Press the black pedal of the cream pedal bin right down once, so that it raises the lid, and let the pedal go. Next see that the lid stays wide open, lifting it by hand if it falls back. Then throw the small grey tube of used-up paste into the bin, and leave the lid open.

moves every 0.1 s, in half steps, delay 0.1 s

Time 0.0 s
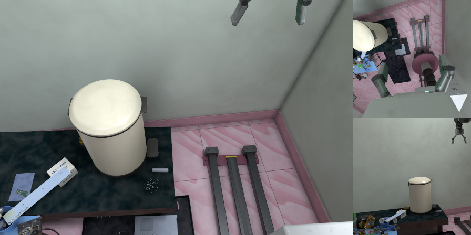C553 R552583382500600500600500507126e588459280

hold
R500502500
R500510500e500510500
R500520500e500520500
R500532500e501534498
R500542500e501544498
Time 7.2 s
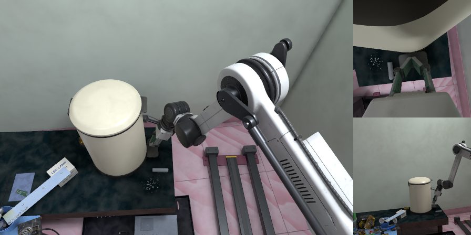C553 R480747397459591497493500600000e540596344

R498544499
R498544499
R498552499
R498554499
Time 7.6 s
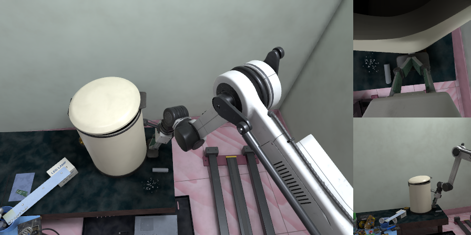C553 R480753397459591497493500600000e539601345

R498550499
R498538499
hold
hold
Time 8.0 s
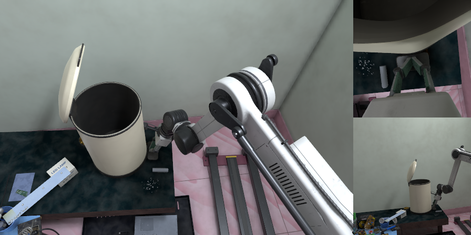C553 R479759397459591497493500600000e538607346

hold
hold
R500504500
R502486501
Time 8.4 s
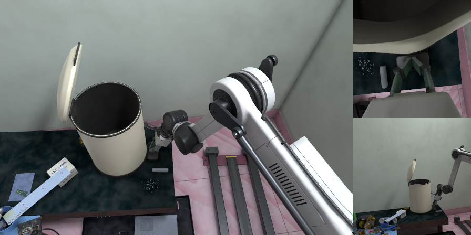C553 R479759397459591497493500600000e538607346

R506450500
R510412501499500502500
R513382499500500508500
R512370501500500516500
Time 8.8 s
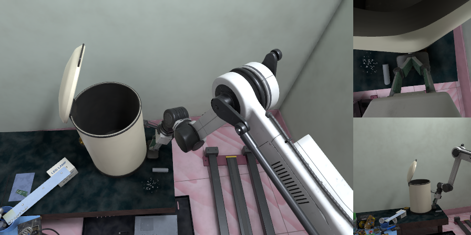C553 R480752397459591497493500600000e539600345

R510368501498500529500
R508370500497500539500
R508374502497500547500
R506374500497500549500
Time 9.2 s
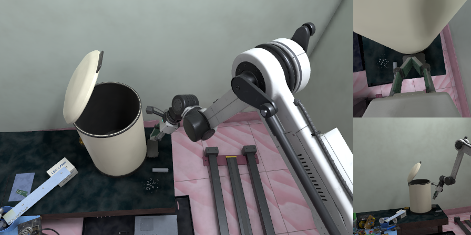C553 R482730397448585496493500600000e547583342

R508374502496500551500
R508376500497500549500
R508382502497500547500
R506390502498500545500
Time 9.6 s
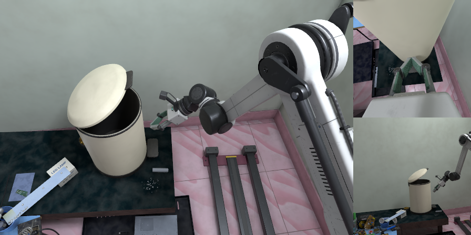C553 R483709397426567495493500600000e557572341

R506414502498500537500
R504440501499500527500
R502468501
hold
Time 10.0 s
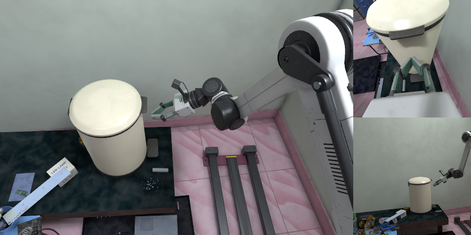C553 R484693397413550494493500600000e562567340

hold
hold
R490492499
R479482500
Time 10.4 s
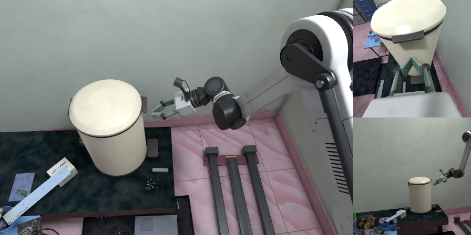C553 R484691397412547494493500600000e563567340

R469466500
R469452500
R477440500
R486430498
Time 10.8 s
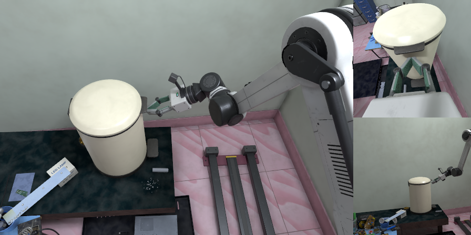C553 R480686397412547494493500600000e562564337

R485418500
R475406499500500500500
R459396497499500496500
R447392498500500494500
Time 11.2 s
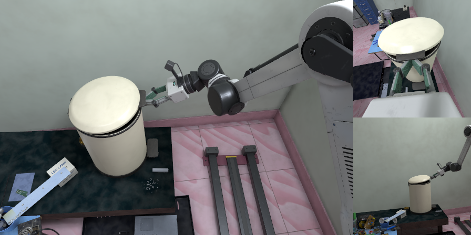C553 R476671397412548494493500600000e563555330

R439388495501500490500
R435390496501500490500
R431390495501502488500
R426396496501502488500
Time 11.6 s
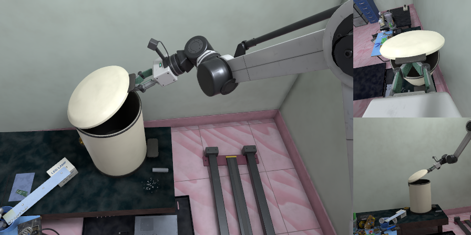C553 R466652396416554494492500600000e564544318

R419400494501500488500
R412408494501500488500
R404416494501500490500
R396426492501500490500
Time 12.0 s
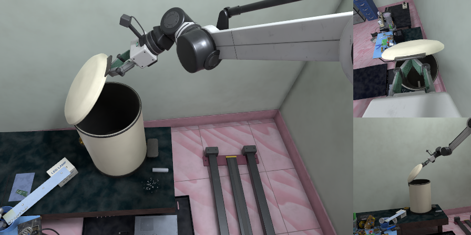C553 R452635395421560494493500600000e562539309

R390436492501502490500
R386446493501500488500
R388458493503500488500
R394470493503500490500
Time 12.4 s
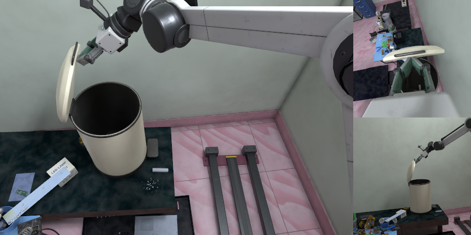C553 R434624394425566494493500600000e556540306

R408482493502502492500
R423490493
R439494495501500496500
R453496497501500498500
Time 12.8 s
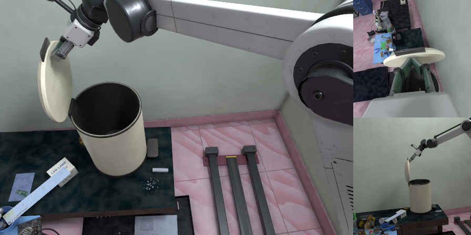C553 R418621393429570495493500600000e548544307

R471498498
hold
hold
hold
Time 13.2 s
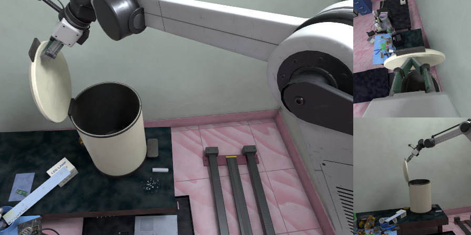C553 R413620393430571495493500600000e544547308

R511508499499500498538
R525518499499500496500
R553538496498500491500
R576554494499500489500
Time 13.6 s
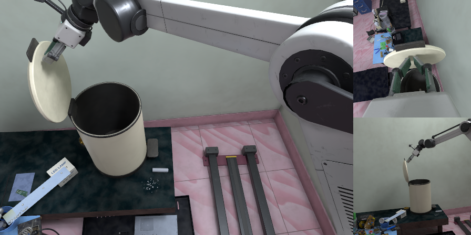C553 R416622392431572495493500600016e545547307

R598568492497500487500
R608576491496500484500
R613580490497500482500
R613582490497500482500
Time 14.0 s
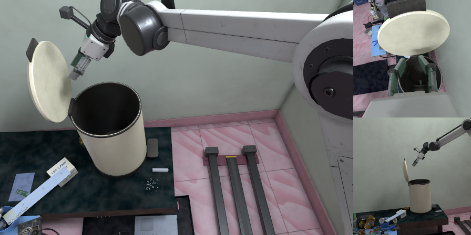C553 R432634391436576494493502600038e550543306

R613582490497500482500
R613580490497500481500
R615580491497500481500
R613582490497500481500
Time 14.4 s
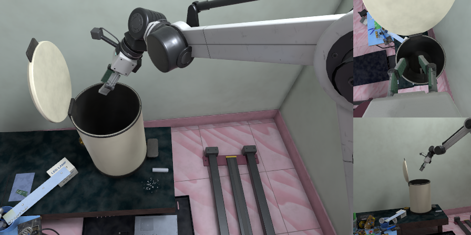C553 R451647389443582493494504600038e555540306

R611586490497500481500
R605588488497500481500
R601596487495500480500
R591602486495500480500
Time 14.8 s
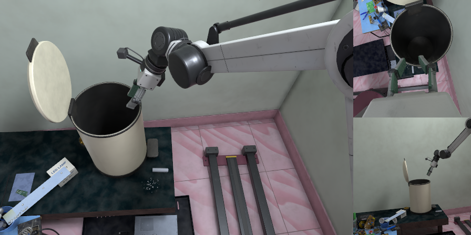C553 R470662388452587492495506600038e559540308

R583612486495500480500
R571618483498500479500
R560624479498500479500
R548628478498500479500
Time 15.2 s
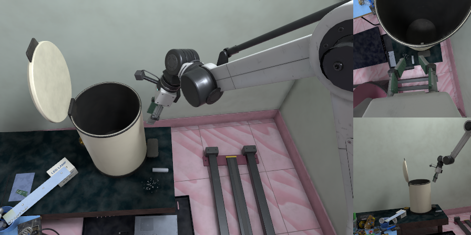C553 R484681385462592491496508600038e558544314

R536630477496500478500
R525632478496500478500
R517634476495502480500
R509636476497500481500
